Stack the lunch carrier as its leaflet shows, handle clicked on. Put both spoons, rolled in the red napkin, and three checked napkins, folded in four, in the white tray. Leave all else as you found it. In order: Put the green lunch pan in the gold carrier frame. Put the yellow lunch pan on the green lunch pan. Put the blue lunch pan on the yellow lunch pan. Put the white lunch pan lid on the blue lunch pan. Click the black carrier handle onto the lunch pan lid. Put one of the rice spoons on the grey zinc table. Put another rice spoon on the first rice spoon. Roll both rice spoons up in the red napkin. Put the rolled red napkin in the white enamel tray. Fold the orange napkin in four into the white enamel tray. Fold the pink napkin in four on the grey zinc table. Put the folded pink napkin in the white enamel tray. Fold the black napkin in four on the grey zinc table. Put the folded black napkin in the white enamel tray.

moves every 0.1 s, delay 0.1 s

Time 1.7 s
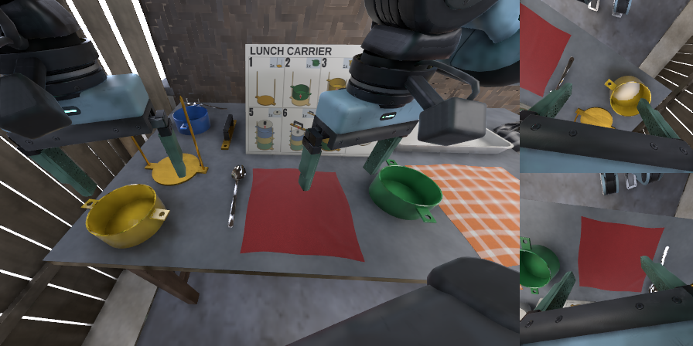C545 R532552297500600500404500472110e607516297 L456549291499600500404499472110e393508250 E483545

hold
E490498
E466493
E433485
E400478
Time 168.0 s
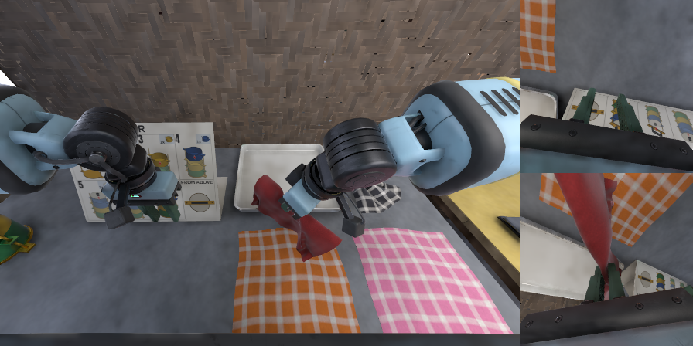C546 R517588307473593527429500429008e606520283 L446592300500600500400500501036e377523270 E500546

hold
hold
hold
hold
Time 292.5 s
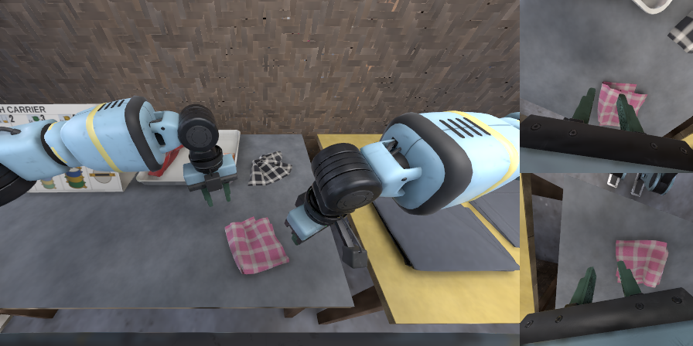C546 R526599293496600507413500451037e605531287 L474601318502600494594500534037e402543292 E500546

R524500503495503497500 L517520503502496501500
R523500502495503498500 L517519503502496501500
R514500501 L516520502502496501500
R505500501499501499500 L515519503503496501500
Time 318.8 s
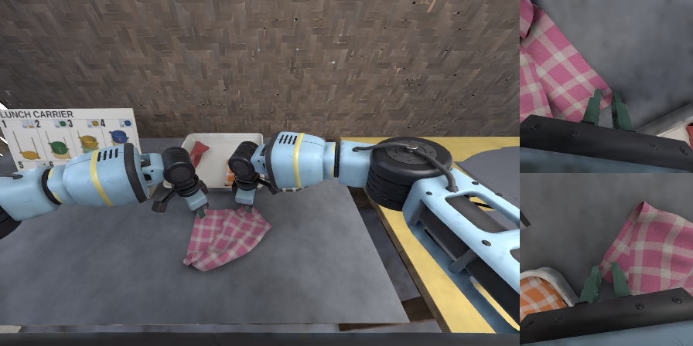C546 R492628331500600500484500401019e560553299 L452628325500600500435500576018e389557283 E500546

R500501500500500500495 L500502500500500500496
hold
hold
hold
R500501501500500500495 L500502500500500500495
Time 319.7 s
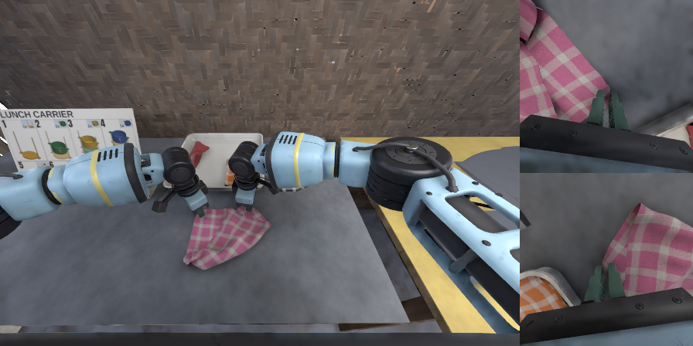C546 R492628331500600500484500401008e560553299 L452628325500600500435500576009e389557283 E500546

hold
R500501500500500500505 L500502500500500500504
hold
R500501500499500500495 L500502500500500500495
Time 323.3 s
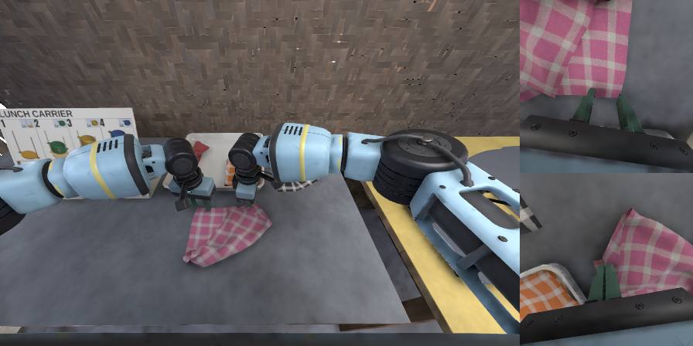C546 R493622330500600500484500401001e562549299 L454623327500600500401500512036e391556285 E500546

L500509500
L500509500500499500500
L500508500500498500500
L500507500
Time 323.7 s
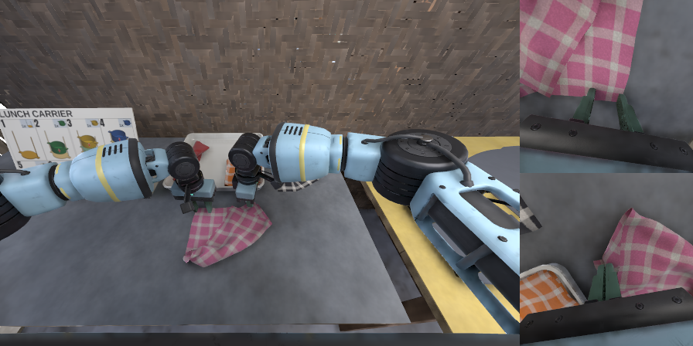C546 R493622330500600500484500401001e562549299 L454627327500600500400500506036e391558285 E500546

L500505500
hold
hold
L500502500500500500493
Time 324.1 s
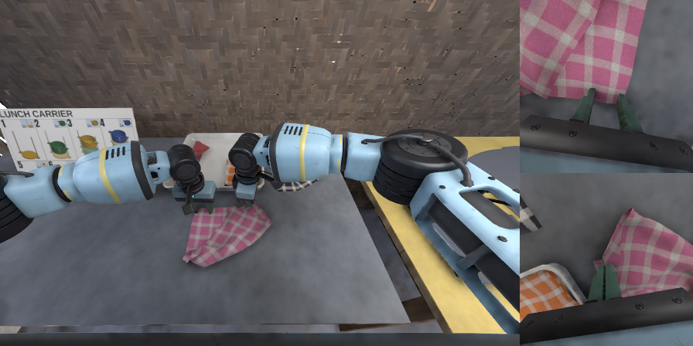C546 R493622330500600500484500401001e562549299 L454628327500600500400500505036e391558285 E500546

hold
hold
hold
L500502500500500500495
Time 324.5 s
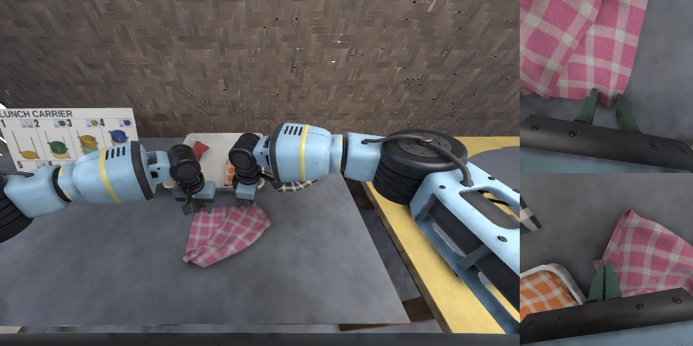C546 R493622330500600500484500401001e562549299 L454628327500600500400500505029e391558285 E500546

hold
hold
L499502499
L499502499499500500495
hold
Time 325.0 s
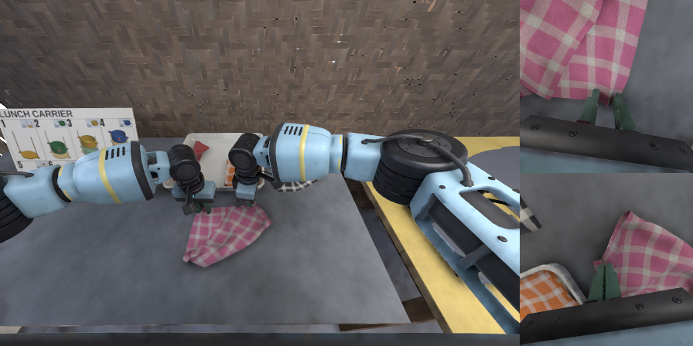C546 R493622330500600500484500401001e562549299 L454628327500600500400500505019e391558285 E500546

hold
hold
L500502500500500500494
hold
hold
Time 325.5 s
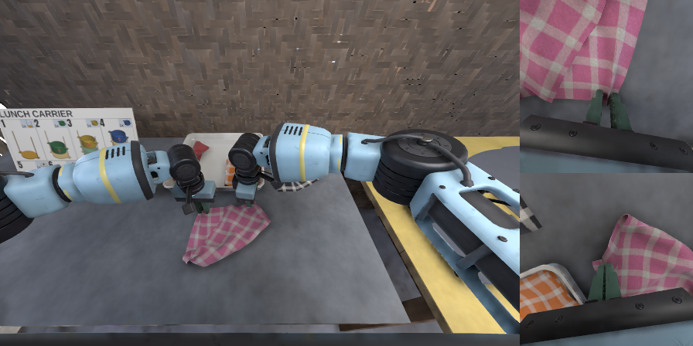C546 R493622330500600500484500401001e562549299 L454628327500600500400500505013e391558285 E500546

hold
L499502500500500500496
hold
hold
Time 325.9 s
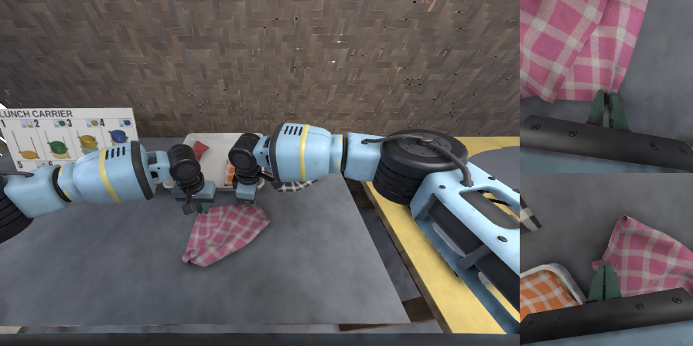C546 R493622330500600500484500401001e562549299 L454628327500600500400500505009e391558285 E500546

hold
L500502499500500500497
hold
L500502500500500500504
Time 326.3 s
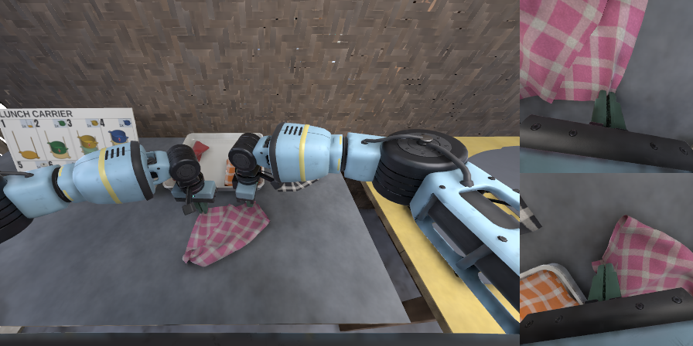C546 R493622330500600500484500401001e562549299 L454628327500600501400500505004e391558285 E500546

hold
L499502499499500500495
hold
hold
L500502500
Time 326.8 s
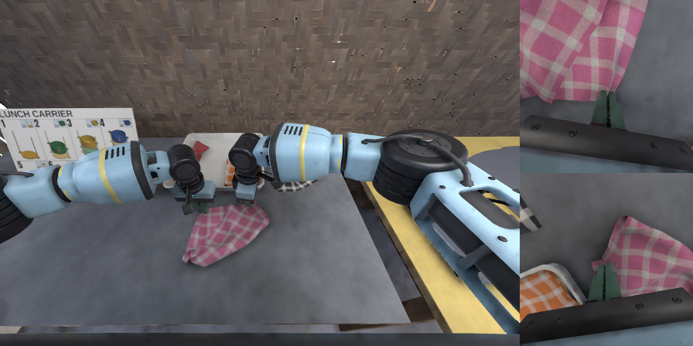C546 R493622330500600500484500401001e562549299 L454628327500600500400500505002e391558285 E500546

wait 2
R503497499500505500500 L500496499500499500500
R506494498500510500500 L500489499
R508491498500512500500 L501484499500499500500
R508491498500512500500e509491500 L501484499500498500500e499489501
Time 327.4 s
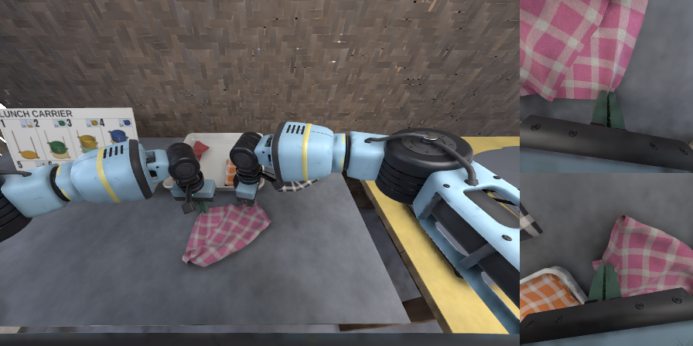C546 R494620329500600500475500403001e564548299 L455625327500600500400500504002e391557285 E500546

R507492498500512500500 L501484499
R507492498500512500500 L501484499500498500500
R507493497500513500500 L501485499
R507491497500512500500 L502484499500498500500
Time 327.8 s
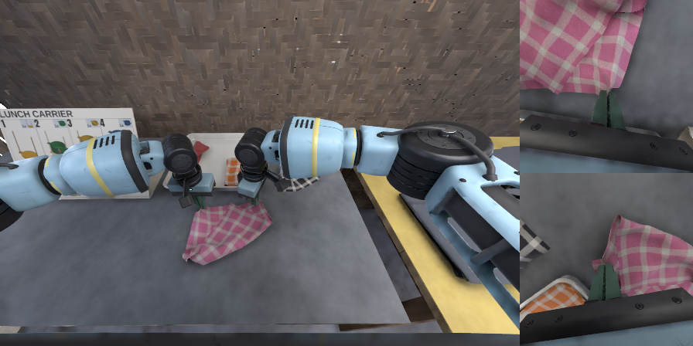C546 R498617329500600500458500409001e568545299 L455618326500600500400500501002e390553285 E500546

R508487497500511500500 L503483498
R509482496500511500500 L504481497
R510480495499510500500 L505480496
R510481495499510500500 L506480496
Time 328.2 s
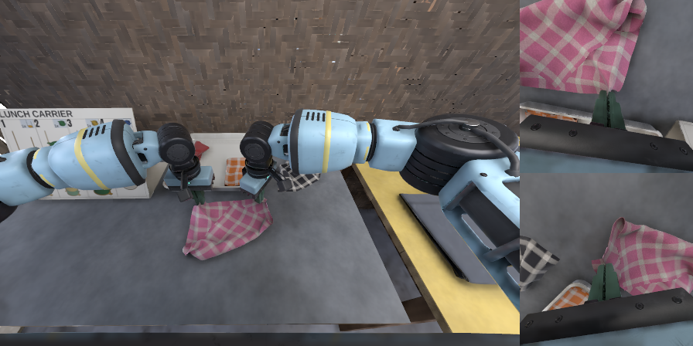C546 R501610327500600500443500418001e573541299 L456611325500600500400500500002e390550285 E500546

R509481495500510500500e509484498 L505480497
R509480495500510500500e511484497 L505481497
R509480495500510500500 L505481497
R509481495500510500500 L505480497
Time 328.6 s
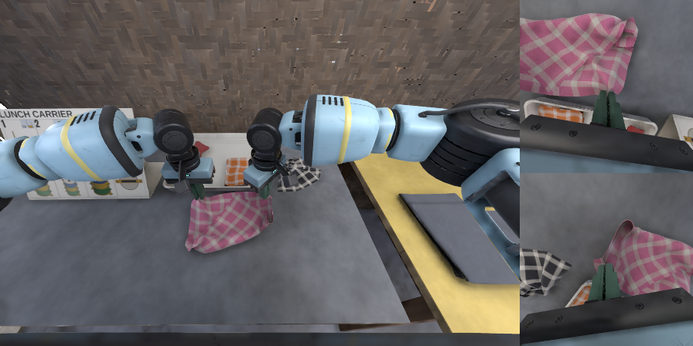C546 R505602325500600500431500427001e578536298 L459602324500600500400500500002e391546286 E500546

R509480495500510500500 L505480496
R510480495499510499500 L505480496
R509480496499510500500 L505480497
R509481496500510500500 L505480497e504487502
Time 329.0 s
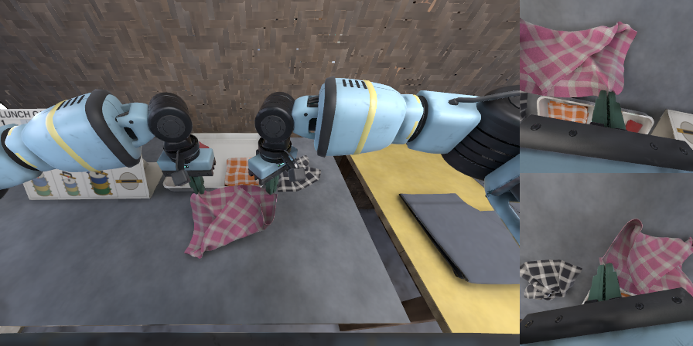C546 R509594323500600500421500438001e582531296 L461594322500600500400500500002e392543287 E500546

R509480495500510500500 L505480497
R509480495500509500500 L505480497
R507479499500508500500 L504480499499500500500
R504478502500506500500e501485496 L503478502
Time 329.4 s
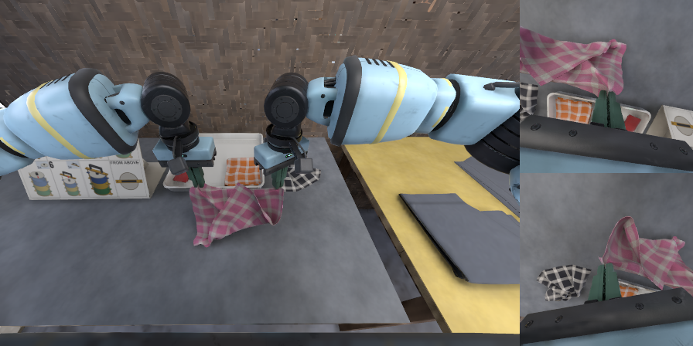C546 R513585321500600500413500450001e586527294 L463585321500600500400500500002e394538288 E500546

R503478503499505500500 L501478503
R503478503499505500500 L502478503
R503478503500505500500 L502477503
R503478504500505499500 L502477504
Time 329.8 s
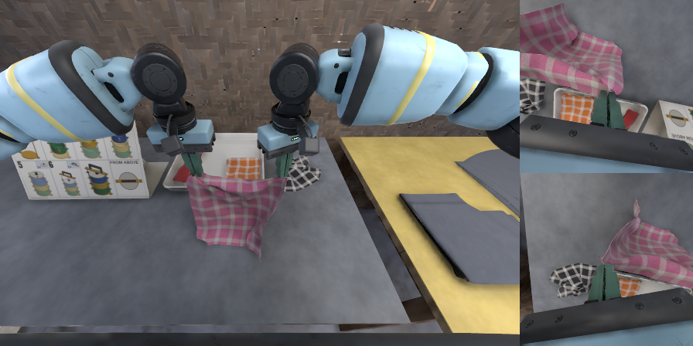C546 R514575322499600500410499457001e586521293 L464575322500600500400500500002e396533288 E500546

R503477504500505500500 L502478504
R502478503500505500500 L502478503e505486501
R503478503500505500500e499493498 L502478503e505484499
R503478503500505500500e498488496 L502478503e505481498
